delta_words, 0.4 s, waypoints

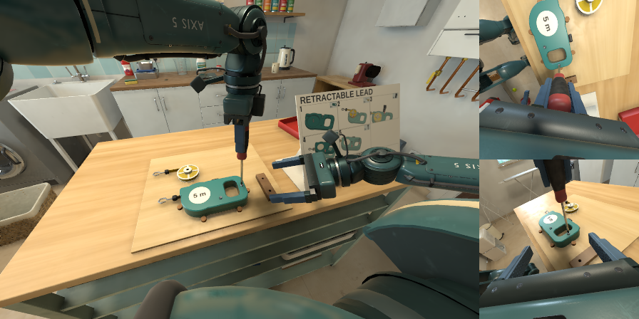R 93 291 285, -91 38 18, 20 1 98, 110. L 5 208 326, 0 100 0, 22 0 98, 29. Base. Camera 400, 0 62 78, 100 0 0

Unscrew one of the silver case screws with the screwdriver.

R right 0 L right 1 up 6 away 1 cw 30 close 28 B500500500
